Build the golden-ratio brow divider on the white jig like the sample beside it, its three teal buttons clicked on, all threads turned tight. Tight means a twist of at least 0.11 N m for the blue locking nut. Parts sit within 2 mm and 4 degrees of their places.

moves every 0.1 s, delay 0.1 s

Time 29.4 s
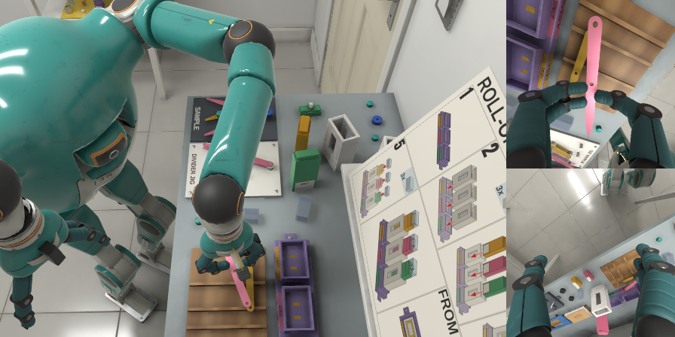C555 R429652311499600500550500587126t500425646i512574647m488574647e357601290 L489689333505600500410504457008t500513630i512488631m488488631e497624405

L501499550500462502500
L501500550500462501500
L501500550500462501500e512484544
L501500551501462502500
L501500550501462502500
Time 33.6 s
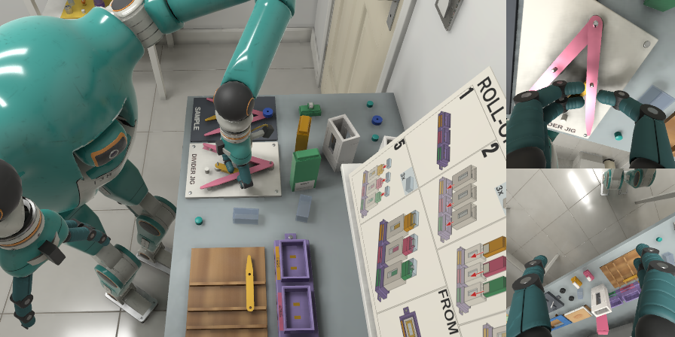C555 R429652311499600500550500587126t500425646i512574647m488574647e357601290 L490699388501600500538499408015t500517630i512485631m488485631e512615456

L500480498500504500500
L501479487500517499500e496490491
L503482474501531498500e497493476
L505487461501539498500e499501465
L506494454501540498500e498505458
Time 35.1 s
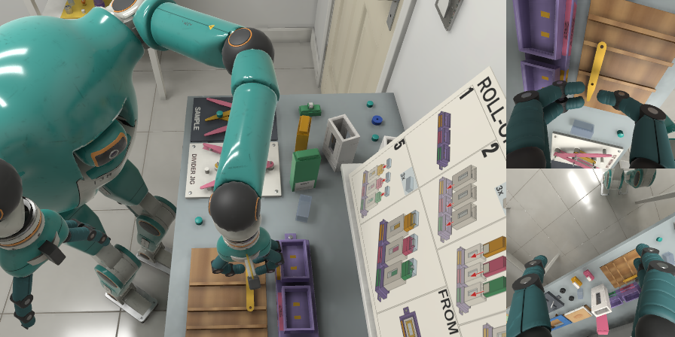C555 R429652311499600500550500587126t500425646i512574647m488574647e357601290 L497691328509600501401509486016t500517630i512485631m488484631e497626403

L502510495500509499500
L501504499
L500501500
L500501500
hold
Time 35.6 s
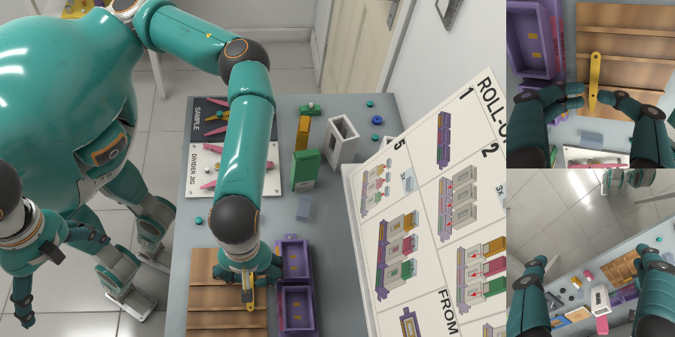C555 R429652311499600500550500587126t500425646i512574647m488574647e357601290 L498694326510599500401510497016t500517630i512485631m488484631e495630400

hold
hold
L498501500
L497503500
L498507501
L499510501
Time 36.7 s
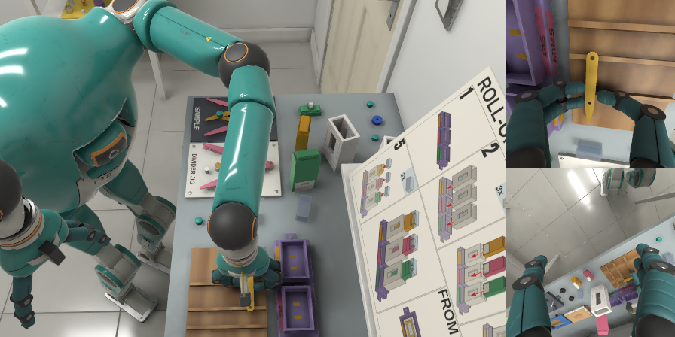C555 R429652311499600500550500587126t500425646i512574647m488574647e357601290 L497700326510599500401510497016t500517630i512485631m488484631e495631400

hold
Lt500495500i500504500m500504500
Lt500494500i500505500m500505500
Li500505500m500505500
Lt500496501i500505500m500505500
Lt500500499i500502498m500502498
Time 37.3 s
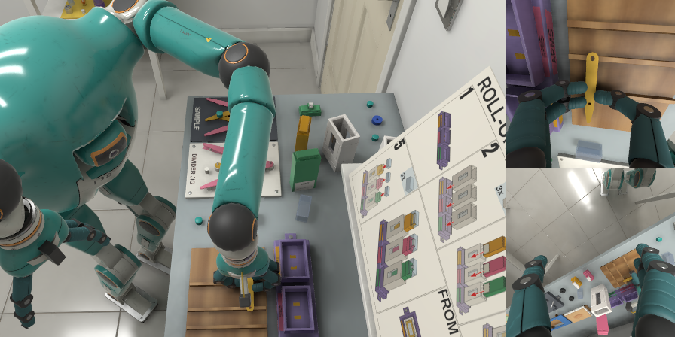C555 R429652311499600500550500587126t500425646i512574647m488574647e357601290 L497700326510599500401510497008t500513630i512488632m488487631e495632400

Lt500498497i500503497m500503497
Lt500496496i500505496m500505496
Lt500495497
Lt500494497
L500500500
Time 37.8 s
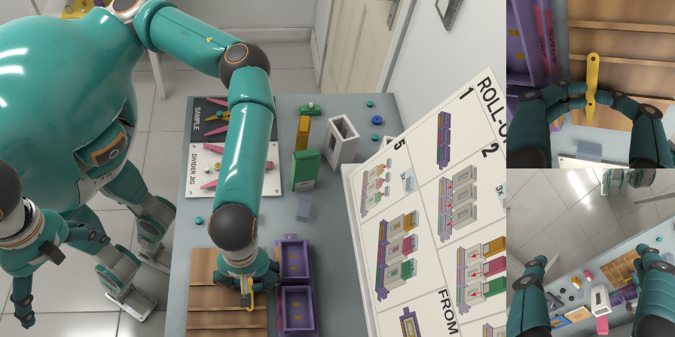C555 R429652311499600500550500587126t500425646i512574647m488574647e357601290 L497700326510599500401510497008t500514629i512488630m488488630e495632400

L500497500
L500489500i500505498
L500481501500498500500
L498477509499488500500
L496477520499477501500
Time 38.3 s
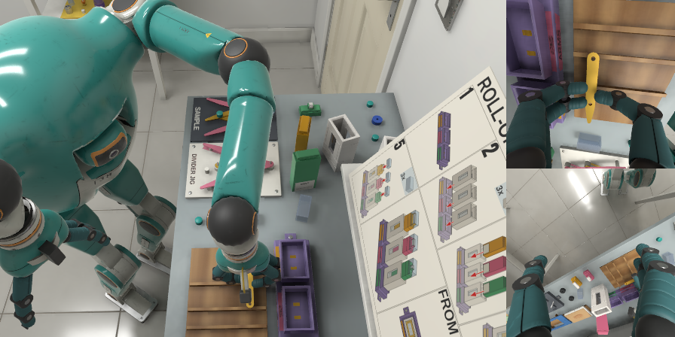C555 R429652311499600500550500587126t500425646i512574647m488574647e357601290 L497695326510599500401510494008t500513629i512488631m488488630e495629400

L494483533498469502500
L492491542498465502500
L491496548499464502500
L490498551499464503500
L490499553499463503500e514484544
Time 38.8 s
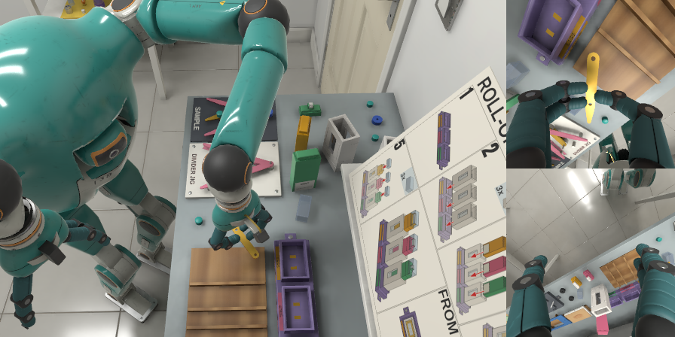C555 R429652311499600500550500587126t500425646i512574647m488574647e357601290 L493688348507600501422506437008t500513629i512488631m488488630e504620417

L490500553500463502500
L489500553501463502500
L489501553501463502500
L490501551501464502500
L491501548501465502500e500492541
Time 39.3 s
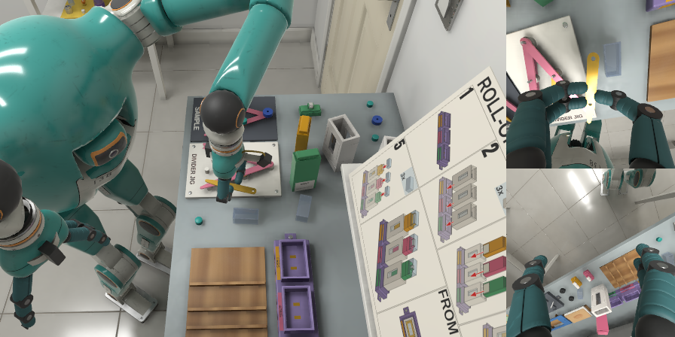C555 R429652311499600500550500587126t500425646i512574647m488574647e357601290 L487688377502600503481503402008t500513629i512488631m488488630e510612441

L491503545502466502500e498493538
L492506538502468501500e497495531
L495511526502476501500
L497514514502485501500
L499511505501492501500
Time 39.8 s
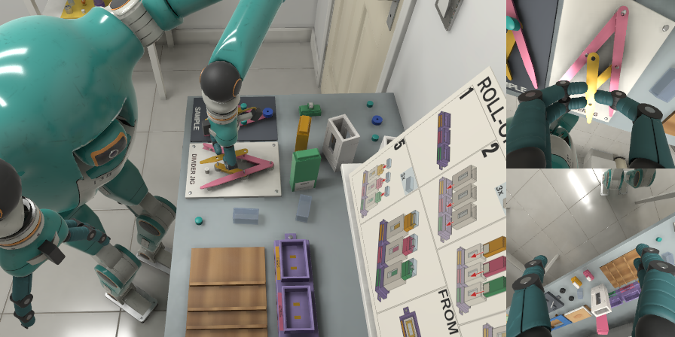C555 R429652311499600500550500587126t500425646i512574647m488574647e357601290 L483692397498600504535505406008t500513629i512488631m488488630e509610460

L500505501
hold
L500500500
Lt500494496m500504499
hold
hold
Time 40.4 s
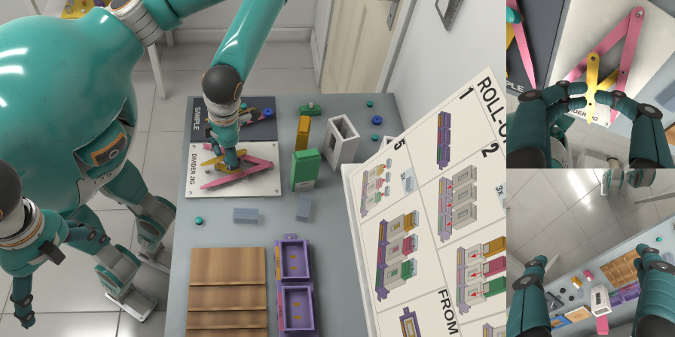C555 R429652311499600500550500587126t500425646i512574647m488574647e357601290 L483694397497600505539506408008t500513629i512488631m488488630e510611461

L500503500499500498500
L499505501498500497500
L499505501499500498500
L500504500
L500504500
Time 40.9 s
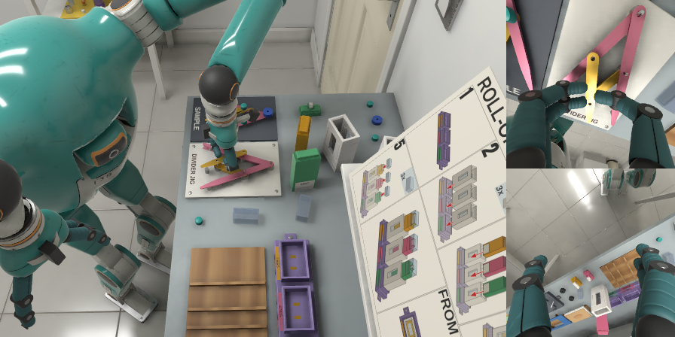C555 R429652311499600500550500587126t500425646i512574647m488574647e357601290 L483696397500600503539503408008t500513629i512488631m488488631e510612460

L500503500
L500503500
L500504500
L500504500
L500503500
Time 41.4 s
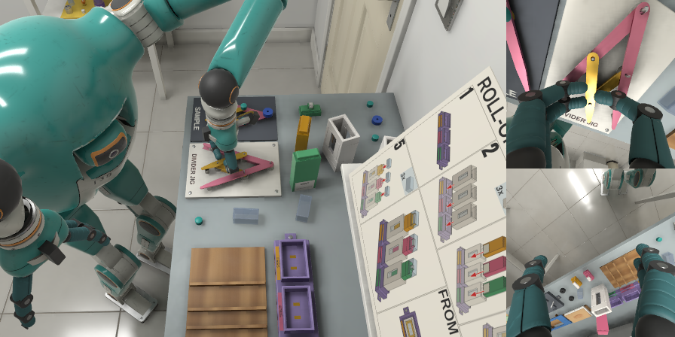C555 R429652311499600500550500587126t500425646i512574647m488574647e357601290 L483698397500600503539503408008t500513629i512488631m488488631e511613460

L500502500
hold
L500501500
hold
hold
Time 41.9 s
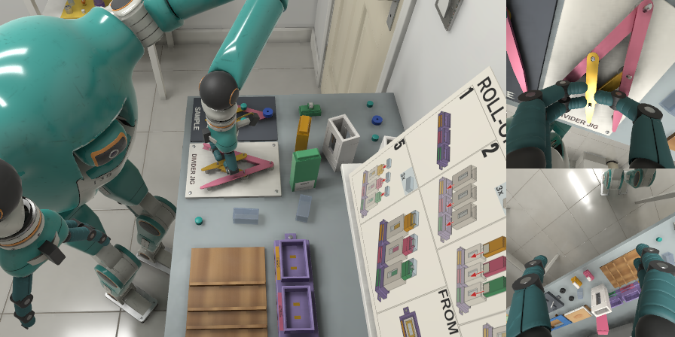C555 R429652311499600500550500587126t500425646i512574647m488574647e357601290 L483699397500600503539503408008t500513629i512488631m488488631e511613459

Lt500496498i500504498m500503498
Lt500499499i500501499m500501499
Lt500501500i500499500m500499500
Lt500502500i500497500m500498500
Lt500504500i500496500m500496500
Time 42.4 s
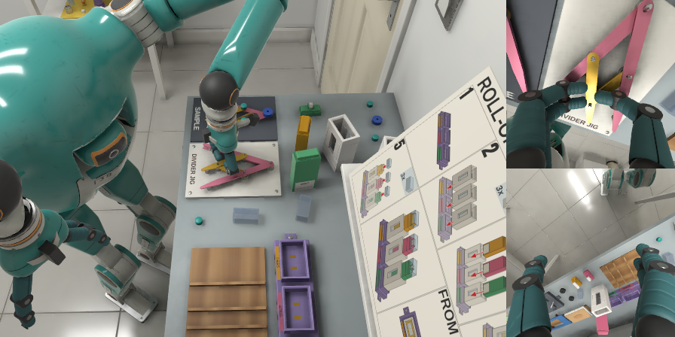C555 R429652311499600500550500587126t500425646i512574647m488574647e357601290 L483699397500600503539503408009t500514629i512488631m488488631e511613459

Lt500506500i500493500m500493500
Lt500505500
hold
hold
hold
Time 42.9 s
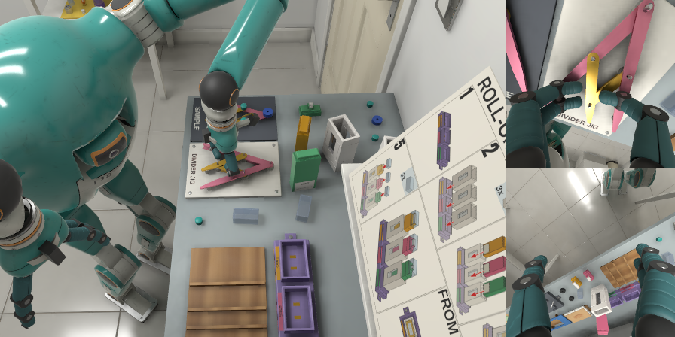C555 R429652311499600500550500587126t500425646i512574647m488574647e357601290 L483699397500600503539503408022t500520629i512481631m488481631e511613459

L500498500
L500491500
L499483499500502500500
L496479491500512500500
L493480480499523500500e497490484
L490486469499529501500e498493471
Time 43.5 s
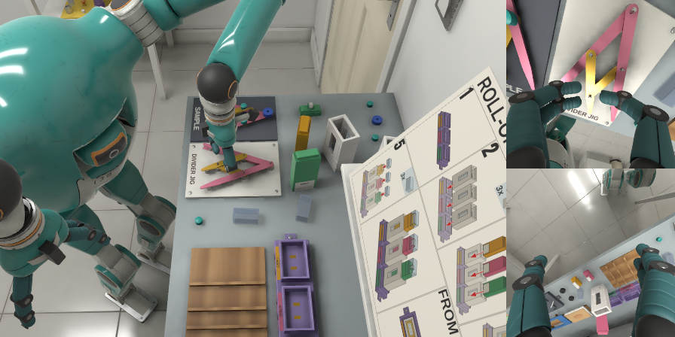C555 R429652311499600500550500587126t500425646i512574647m488574647e357601290 L482693396500600503532503405023t500520629i512480631m488481631e510611459

L487492462499531501500e499500461
L485497457499531501500e498504455
L485500456499531501500e496505455
L485503458499531501500
L487506462498530500500
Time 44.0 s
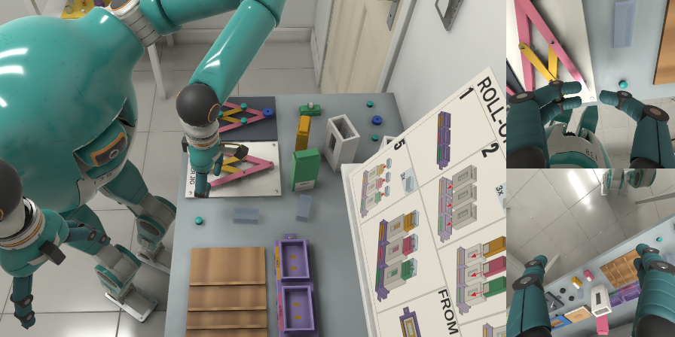C555 R429652311499600500550500587126t500425646i512574647m488574647e357601290 L475688375500600502475502403023t500520629i512480631m488481631e508610438

L490512470498528500500
L493517479498524500500
L496519489499515500500
L498517497
L500511500
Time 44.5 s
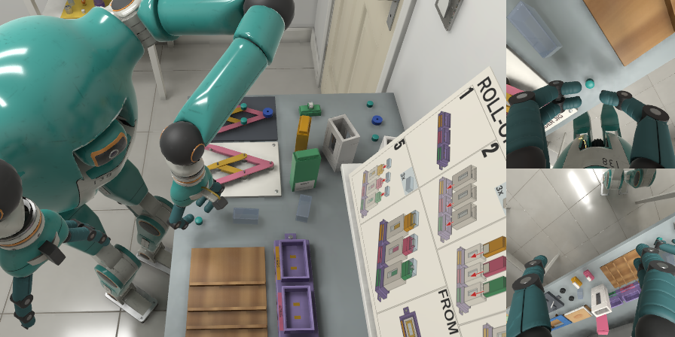C555 R429652311499600500550500587126t500425646i512574647m488574647e357601290 L470696361500600501434501425023t500520629i512480631m488481631e506618423

L500505501
L500502500
hold
hold
hold
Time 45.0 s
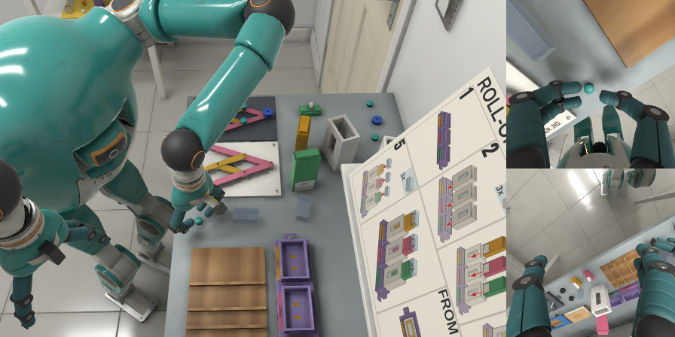C555 R429652311499600500550500587126t500425646i512574647m488574647e357601290 L470699361500600500434500425023t500520629i512480631m488481631e507620422

hold
L500504501
L499509501
L498511500
L499510500e500502498
L500508500
L500505500
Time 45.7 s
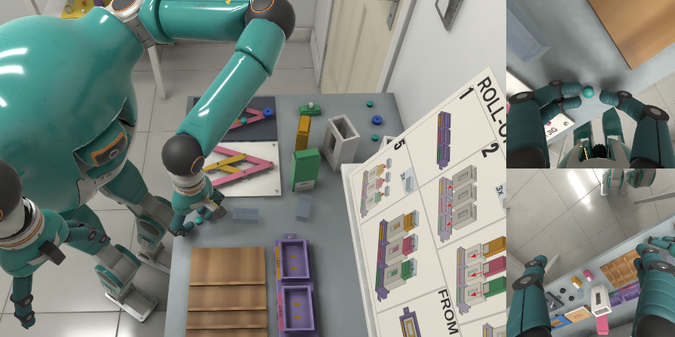C555 R429652311499600500550500587126t500425646i512574647m488574647e357601290 L469703361500600500434500425023t500520629i512480631m488481631e507621421

hold
hold
hold
Lt500494501i500505500m500505500
hold
Lt500495500i500505500m500505500
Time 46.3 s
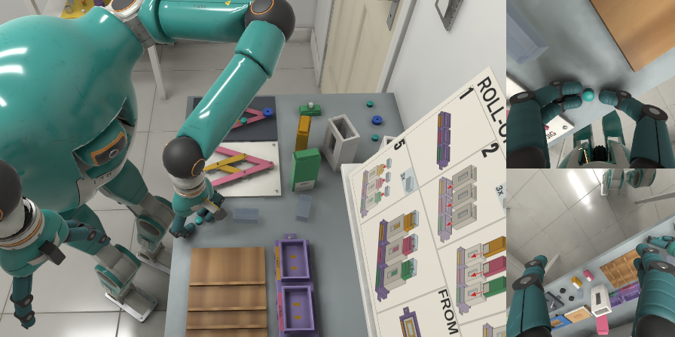C555 R429652311499600500550500587126t500425646i512574647m488574647e357601290 L469704361500600500434500425018t500518630i512482631m488482631e507622421

Lt500497500i500505500m500505500
Lt500498500i500505500m500505500
Lt500497500i500505500m500505500
Lt500501500i500506500m500503500
Lt500500499i500501499m500501499
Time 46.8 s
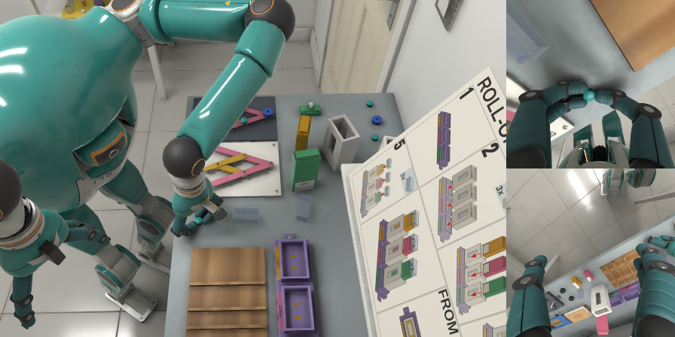C555 R429652311499600500550500587126t500425646i512574647m488574647e357601290 L469704361500600500434500425008t500514630i512489631m488489631e507622421

Lt500498498i500501498m500502498
hold
L500496500t500497498i500501499m500502499
L500487500
L500478500
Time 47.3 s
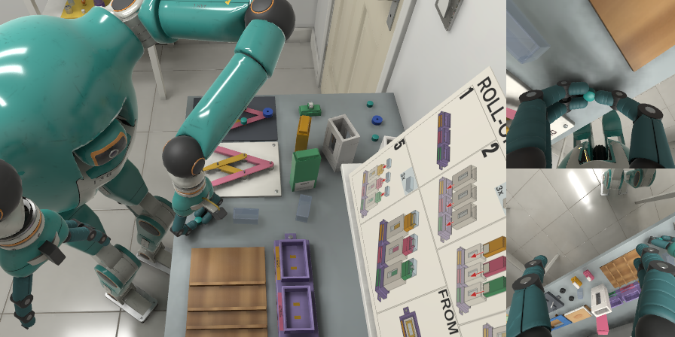C555 R429652311499600500550500587126t500425646i512574647m488574647e357601290 L469703361500600500434500425007t500514629i512490630m488489631e507622421

L501472500
L506473506
L514479517500502500500
L522486526
L527492532500502501500e509495541
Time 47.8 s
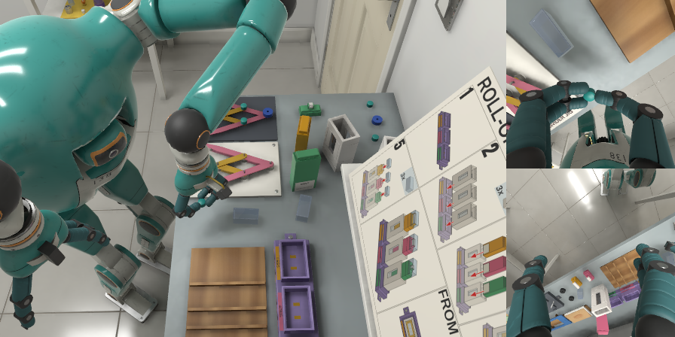C555 R429652311499600500550500587126t500425646i512574647m488574647e357601290 L474690366500600500433500426007t500514629i512490630m488489631e508615428

L530497534500502501500
L530500535500502500500
L528503534501502499500
L526506530501502500500
L519509522500502500500
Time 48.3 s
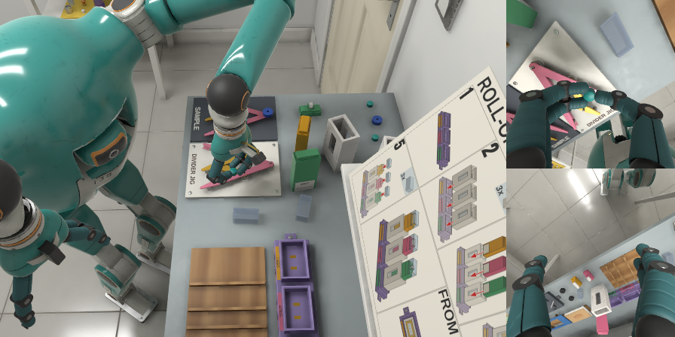C555 R429652311500600500550500587126t500425646i512574647m488574647e357601290 L489689384500600500430500429007t500514629i512490630m488489631e512616452

L511513513
L504512505
L501508501
hold
L500501500
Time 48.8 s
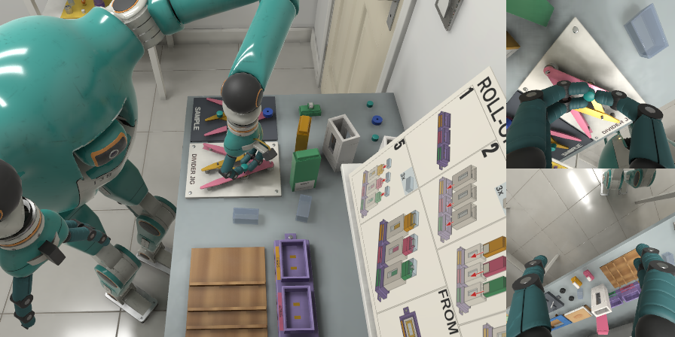C555 R429652311499600500550500587126t500425646i512574647m488574647e357601290 L494694389500600500429500430007t500514629i512490630m488489631e513619460

hold
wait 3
L500502500504500499500e499495490
L499504501507500498500
L499504501505500499500
L500504500
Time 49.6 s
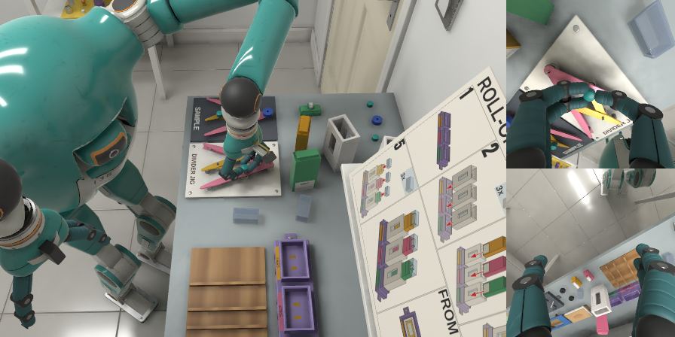C555 R429652311499600500550500587126t500425646i512574647m488574647e357601290 L494695389502600505429505430007t500514629i512490630m488489631e513618456

L500504501t500498500m500503498
L500504500
L500504500
L500503500
L500502500i500502499
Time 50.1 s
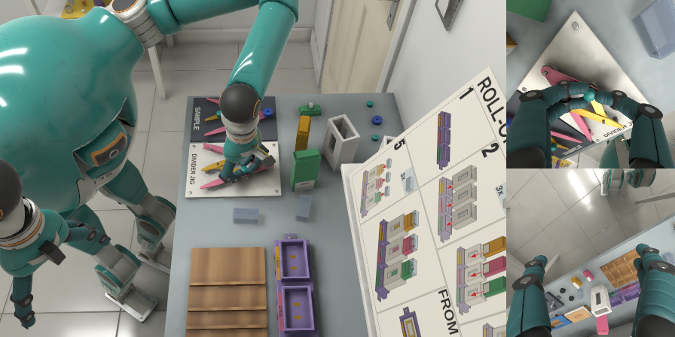C555 R429652311499600500550500587126t500425646i512574647m488574647e357601290 L494698390501600506429506430007t500514629i512490630m488489630e513619455

hold
hold
Lm500502499
Lt500499500i500501500m500501500
Lt500501500i500499500m500499500
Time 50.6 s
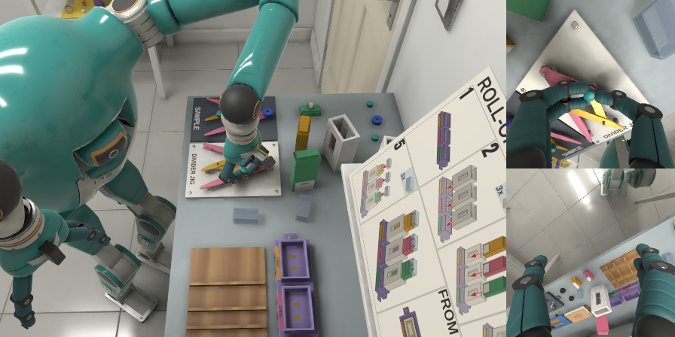C555 R429652311499600500550500587126t500425646i512574647m488574647e357601290 L494698390501600506429506430007t500514629i512490630m488489630e513620455

Lt500502500i500497500m500498500
L500501500t500504500i500496500m500496500
Lt500504500i500496500m500496500
Li500496500m500496500
hold
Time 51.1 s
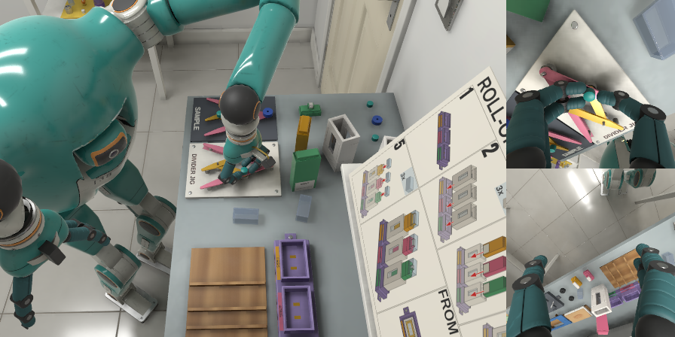C555 R429652311499600500550500587126t500425646i512574647m488574647e357601290 L494698390501600506429505430015t500517629i512486630m488485631e513620455

Lt500502500
hold
L500499500
L500496500t500501501
L500492500t500500501
L501491501497500501500t500499500
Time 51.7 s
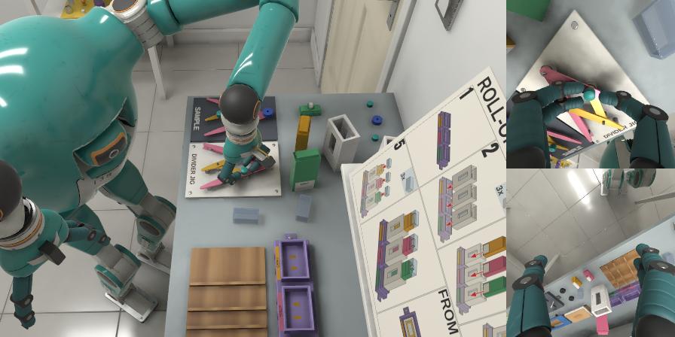C555 R429652311499600500550500587126t500425646i512574647m488574647e357601290 L494697390501600506429505430019t500519629i512484630m488483631e513619455

L503491503494500501500
L506495506495500501500
L508499508
L507501506
L504502503
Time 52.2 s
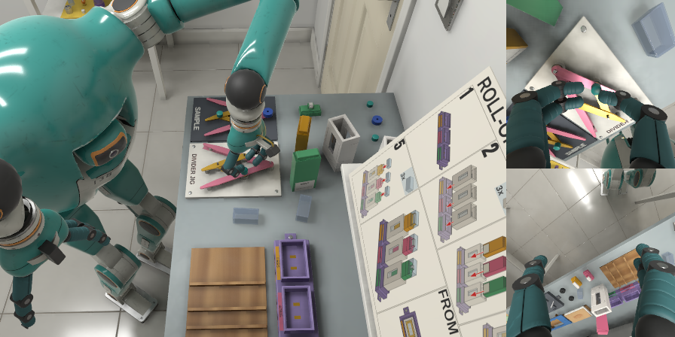C555 R429652311499600500550500587126t500425646i512574647m488574647e357601290 L496694392500600500429500430018t500519629i512484630m488483631e513619463

L501503501
L500504500
L499505500
L500505500
L500506500t500500501
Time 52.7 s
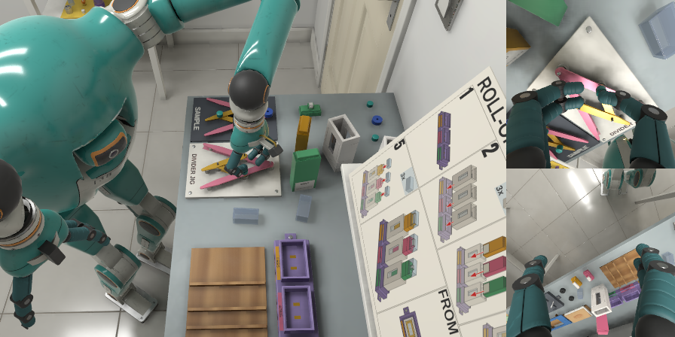C555 R429652311499600500550500587126t500425646i512574647m488574647e357601290 L497696392500600500429500430018t500518629i512484630m488483631e513620463

L500507500
Lt500501503
L501505501
Lt500502504
Lt500503505
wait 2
L502495502501499500500t500507505i500497500m500497500
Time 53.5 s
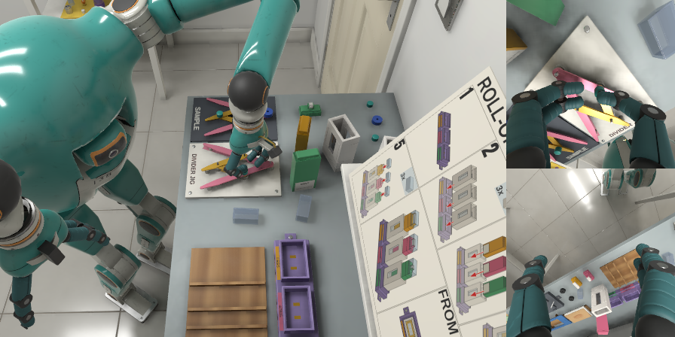C555 R428652311499600500550500587126t500425646i512574647m488574647e357601290 L496696392500600499429499430016t500516628i512484630m488483631e513620463

L503486505501496500500t500508505
L509481515500489500500t500505502
L516481527500483500500t500500498e490491532
L521486536500480500500t500498497e487494541
L523491542500479500500t500498498e484498544
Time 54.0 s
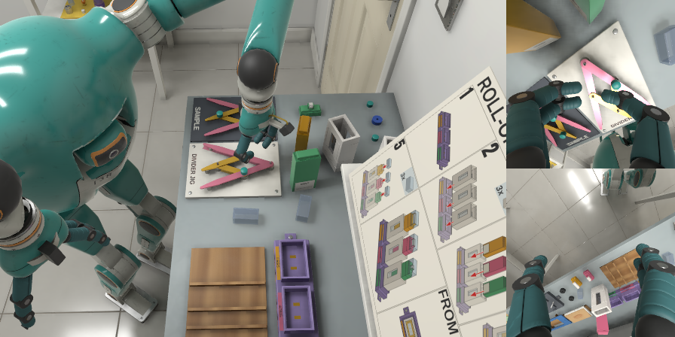C555 R429652311499600500550500587126t500425646i512574647m488574647e357601290 L502688401500600499444499417025t500523631i512481630m488481631e510617472

L525495545501479500500
L526496545501479500500
L528496545501478500500
L530496544501478499500
L535496540501478499500
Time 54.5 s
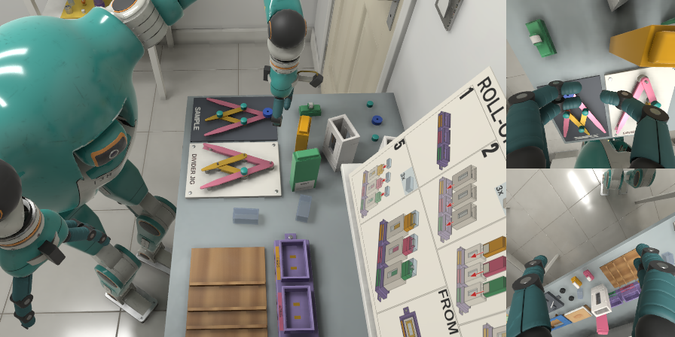C555 R429652311500600500550500587126t500425646i512574647m488574647e357601290 L516685425500600500482500402024t500521630i512481630m488480631e501619496

L541496534500477500500
L546496526500477500500
L549496520501478500500
L551497514501479500500e511497485
L552497509501479499500
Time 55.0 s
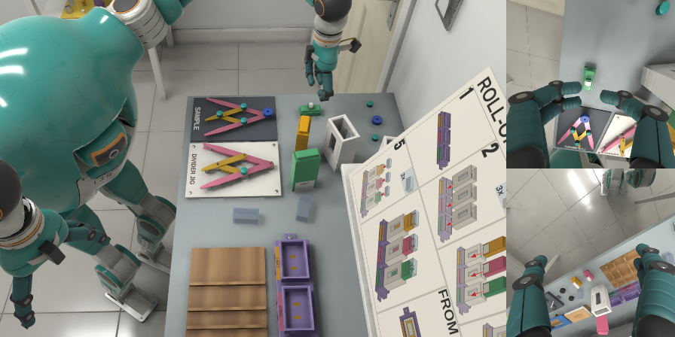C555 R429652311499600500550500587126t500425646i512574647m488574647e357601290 L541683441499600500524500403024t500521630i512481630m488480631e497621502

L553498508501479498500
L551502508501478499500
L548507507500477499500
L542514506500477499500
L530523504501478499500
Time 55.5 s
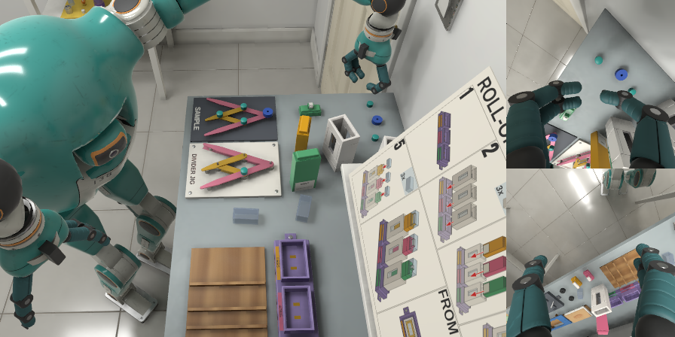C555 R429652311499600500550500587126t500425646i512574647m488574647e357601290 L568684445499600499562500422024t500521630i512481630m488480631e506622489

L518530502501481499500
L508529500500489499500
L503523499
L500513499
L500506499500500499500
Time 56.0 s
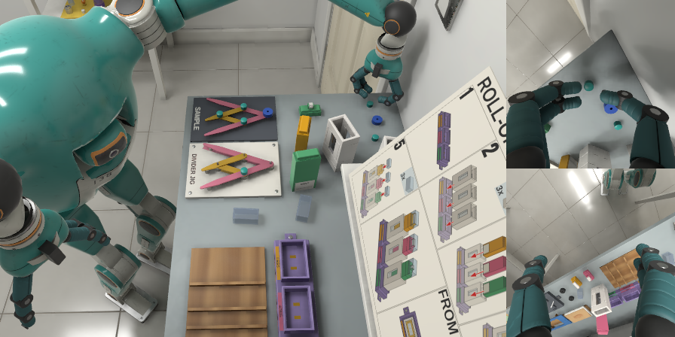C555 R429652311499600500550500587126t500425646i512574647m488574647e357601290 L575698446499600500578500438024t500521630i512481630m488480631e511629482

hold
hold
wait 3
L500504500
L500509500e501501498
L501511500e503502496
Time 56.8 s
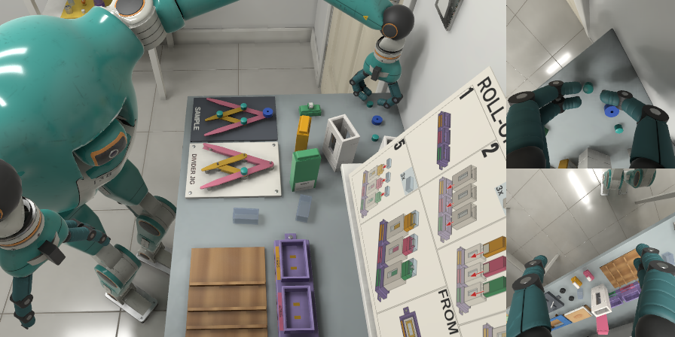C555 R429652311499600500550500587126t500425646i512574647m488574647e357601290 L575700446500600500578500438024t500521630i512481630m488480631e511629482

L501510500e502502497
L500508500
L499505500
hold
hold
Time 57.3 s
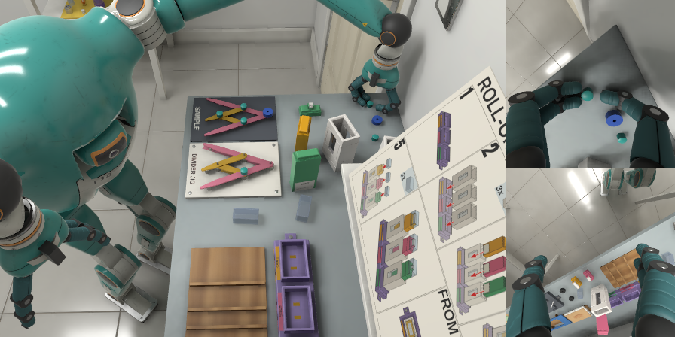C555 R429652311499600500550500587126t500425646i512574647m488574647e357601290 L575704446500600500578500438024t500521630i512481630m488480631e511630482

hold
Lt500495500i500505500m500505500
hold
Li500505500m500505500
Lt500497500i500505500m500505500
Lt500497500i500505500m500505500
Lt500497500i500505500m500505500
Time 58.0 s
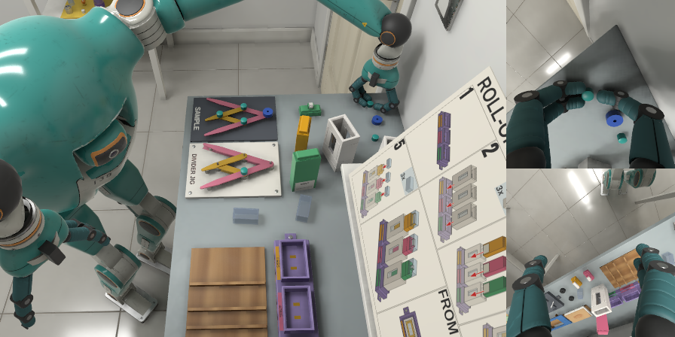C555 R429652311499600500550500587126t500425646i512574647m488574647e357601290 L575704446500600500578500438013t500516630i512486630m488486631e511630482

Lt500496500i500505500m500505500
Lt500500499i500501500m500501500
Lt500498498i500501499m500501499
Lt500497497i500501498m500502498
L501495500t500497498
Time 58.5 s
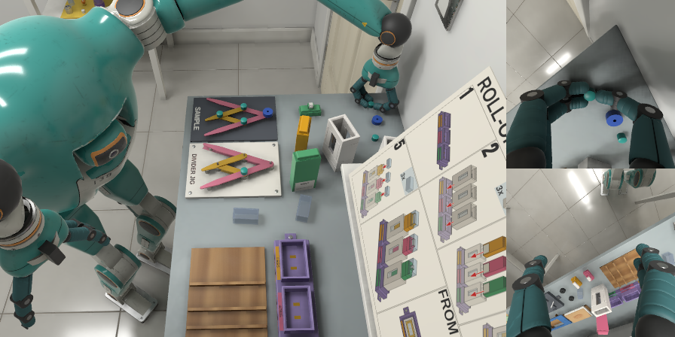C555 R429652311499600500550500587126t500425646i512574647m488574647e357601290 L575704446500600500578500438008t500515630i512490631m488489631e511630482

L500486500t500497499i500503499m500503499
L500477500m500503499
L499472500
L491472499500501500500
L477478498500502501500
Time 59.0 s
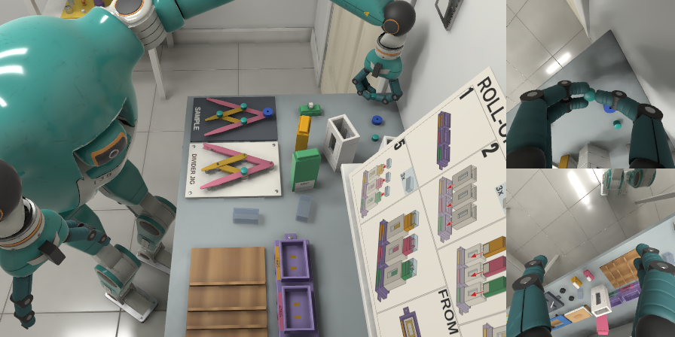C555 R429652311499600500550500587126t500425646i512574647m488574647e357601290 L575695446501600500578499438007t500514629i512490630m488490631e510627482

L465484498500502501500
L458489497500502500500
L453493497500503500500
L451495497500503501500
L450496497500502501500
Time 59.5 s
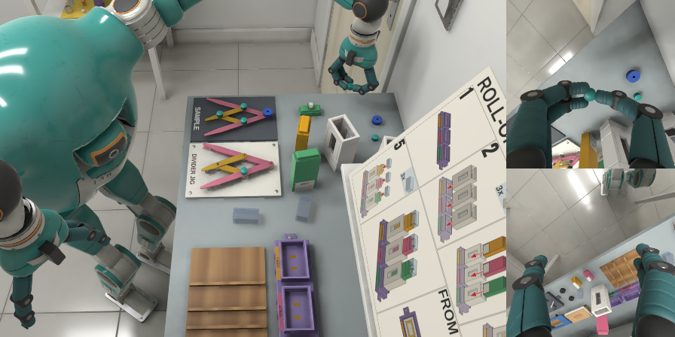C555 R429652311499600500550500587126t500425646i512574647m488574647e357601290 L556687445501600500576499434007t500514629i512490630m488490631e501622496

L449496496500502501500
L450496491500503501500
L452496485500503501500
L455496478500503501500
L459496471500503502500e506494491
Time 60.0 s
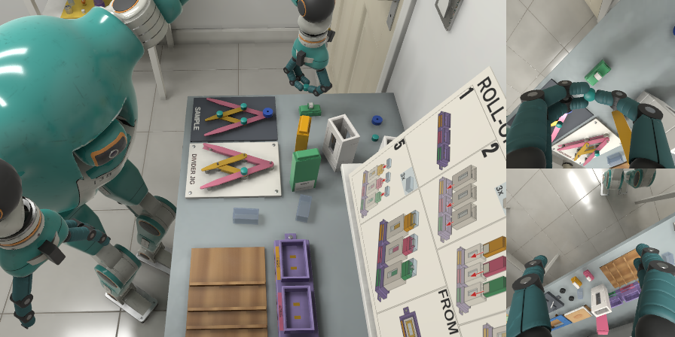C555 R429652311499600500550500587126t500425646i512574647m488574647e357601290 L529684441501600500572499431007t500514629i512490630m488490631e493621507

L463497465500503502500e512490482
L468497461500502501500
L470497459500502501500
L471497459499503501500
L473500460499503500500
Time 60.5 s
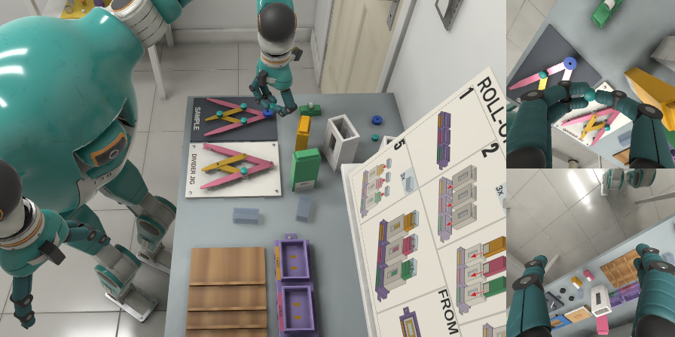C555 R429652311499600500550500587126t500425646i512574647m488574647e357601290 L509683422500600501569500427007t500514629i512490630m488490631e500617495

L474505462500503500500e516490460
L477512468500503501500
L482519475
L489523484499502500500
L495522492
